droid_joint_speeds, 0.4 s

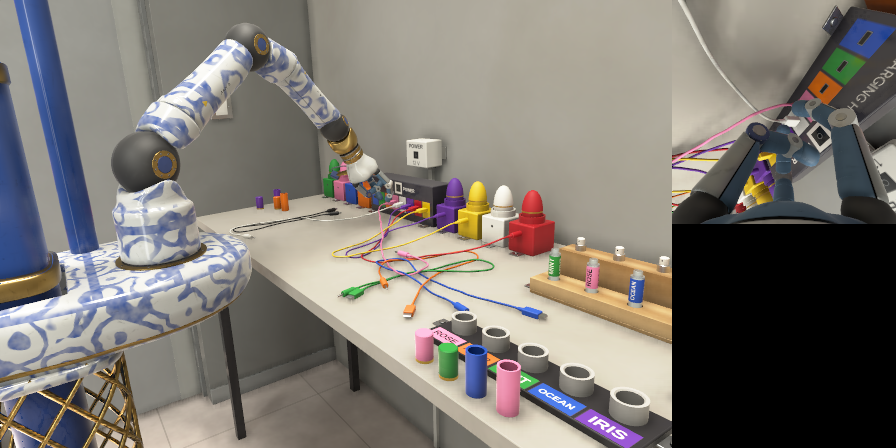R joints -24 48 -3 84 -28 21 48, 692 203 65, 53 -1 -85, 85 -1 53, 30, tips 0 29 103, 18 8 146, -18 10 146. Torso joints 556. Base. Camera -71 -895 360, 47 84 -26, 86 -50 -7

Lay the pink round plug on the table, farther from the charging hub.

[1.50, -0.27, 1.28, 0.62, -0.03, -0.11, -1.66, 0.80, 0.000, 0.000, 0.000, -0.002, 0.000, 0.003, 0.003, -0.001, 0.002, 0.000, 0.000, 0.000, 0.000]
